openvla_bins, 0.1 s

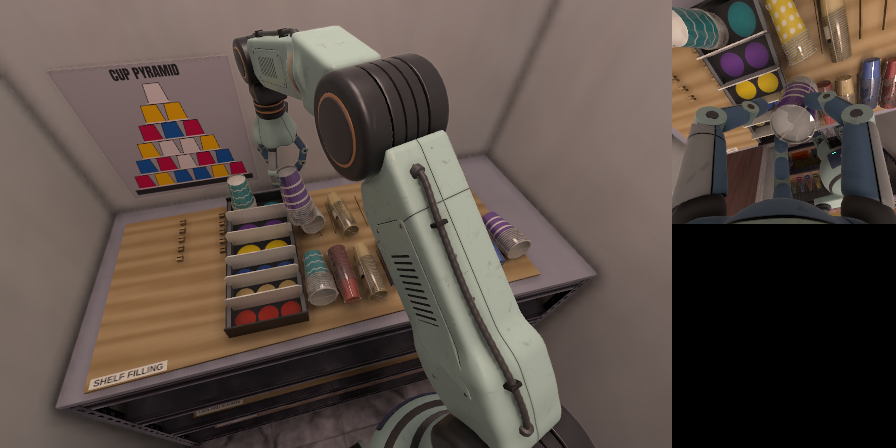R -126 -126 719, 3 66 75, 82 42 -40, 51, tips 0 -29 145, 33 15 147, -33 14 146. Base. Camera 737, 0 -66 -75

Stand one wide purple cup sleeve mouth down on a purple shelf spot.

106 126 131 139 109 133 66 128 128 128 128 128 128 128 128 128 128 128 128
